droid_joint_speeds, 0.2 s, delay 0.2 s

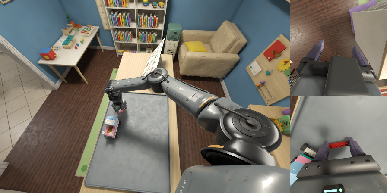R joints 70 26 -97 56 -67 -6 -54, 569 -252 42, 0 -1 -100, -13 -99 1, 63. L joints -12 109 -51 105 -25 5 101, 207 611 97, 0 0 -100, 0 -100 0, 94. Torso joints 564. Base. Head -55 58. Camera 200 -57 833, 31 -44 -85, -82 -58 0

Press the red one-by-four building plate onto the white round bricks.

[0.41, 0.14, -0.10, 0.65, -0.27, 0.10, -0.16, 0.43, 0.00, 0.01, -0.01, 0.00, 0.00, 0.01, 0.00, 0.00, -0.003, 0.000, 0.000, 0.00, 0.00, 0.00]
